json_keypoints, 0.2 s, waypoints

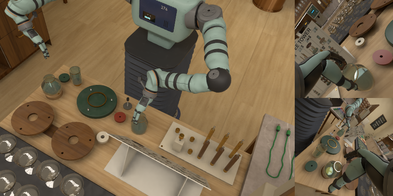R 430 -427 235, 1 0 -100, 21 98 1, 81, tips 13 -10 103, 18 89 104, 3 90 105. L 408 131 114, 0 0 -100, -100 -5 0, 72, tips 13 3 104, 18 -81 105, 4 -81 105. Base. Camera 1005 438 1115, -56 -26 -79, -51 85 8
{"right": {"points": [429.3, -427.3, 355.4, 419.5, -476.0, 235.1, 440.8, -377.7, 235.7], "thumb": [12.7, -10.4, 103.3], "index": [17.8, 89.0, 104.3], "middle": [3.4, 89.6, 105.3]}, "left": {"points": [407.6, 130.7, 233.6, 362.1, 128.5, 113.5, 453.8, 132.8, 113.7], "thumb": [12.7, 3.0, 104.5], "index": [17.8, -81.3, 105.4], "middle": [3.5, -81.3, 105.2]}, "base": [0.0, 0.0, 0.000]}

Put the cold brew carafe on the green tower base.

{"right": {"points": [429.5, -427.3, 355.2, 419.7, -476.0, 235.0, 441.0, -377.7, 235.5], "thumb": [12.6, -10.3, 103.3]}, "left": {"points": [406.5, 131.5, 208.4, 361.3, 129.3, 88.3, 452.2, 133.6, 88.5], "thumb": [13.0, 2.7, 104.4], "index": [17.7, -81.4, 106.4]}, "base": [-0.5, 0.6, 0.001]}
